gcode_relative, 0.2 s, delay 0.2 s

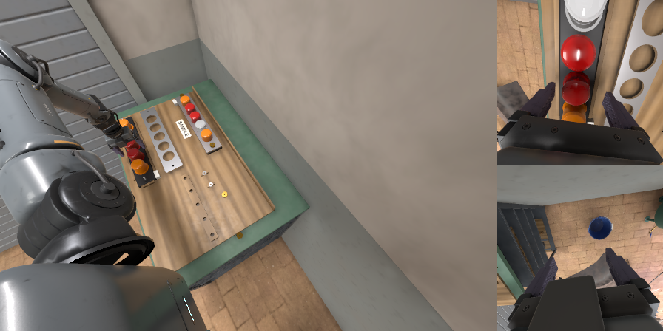R 362 -336 266, 0 0 -100, 0 -100 0, 94. L 25 776 91, 0 0 -100, 99 -15 0, 90. Base. Head 55 61. Camera 197 54 832, 27 40 -87, 82 -57 0

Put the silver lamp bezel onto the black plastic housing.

T2 G91 G1 X40.6 Y18.8 Z-2.2 A-0.1 B0.1 C2.0 S94.0
